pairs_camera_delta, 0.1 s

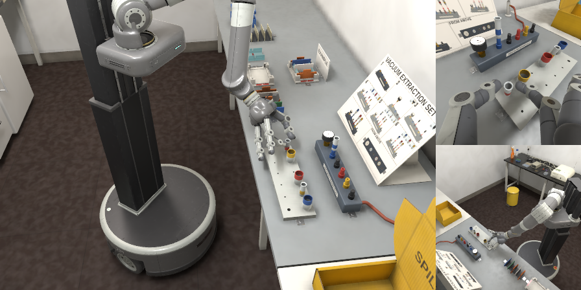R 248 -24 1414, 66 75 0, -60 53 -60, 28, tips 0 -27 176, 30 123 158, 0 25 178, -30 125 157. Base. Camera 1006, -3 -75 -67

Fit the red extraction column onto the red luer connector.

position x=+0 y=+6 z=+5 grip=-10 thumb thumb_x=+0 thumb_y=+4 thumb_z=+0 index index_x=+0 index_y=+2 index_z=-2 middle middle_x=+0 middle_y=-4 middle_z=+0 ring ring_x=+0 ring_y=+0 ring_z=+0 | base forward=+0 left=+0 turn_left=+0.0
